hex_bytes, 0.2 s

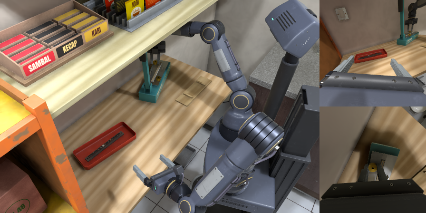R -23 907 1287, 0 100 0, 100 0 2, 24. L -33 845 567, -62 13 78, 78 27 57, 110. Base. Camera 998, 0 70 71, 100 0 0

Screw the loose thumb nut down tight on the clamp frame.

8008008007FE805D10D20800800800800800800000800800800
